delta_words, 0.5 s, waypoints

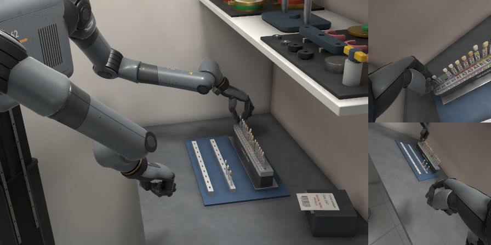R -94 647 882, 1 100 0, 78 0 62, 0, tips 36 77 95, 30 110 121, 6 41 65, -13 37 59. L 180 701 1450, 5 100 1, -98 5 -20, 8, tips 24 -40 123, 24 -54 124, 6 -76 125, -15 -76 121. Base. Camera 804, -2 44 90, 100 4 0

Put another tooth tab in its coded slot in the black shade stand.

R right 0i500500500m500500500r500500500 L right 0 open 20t500514501i501490501m500500500r500500500
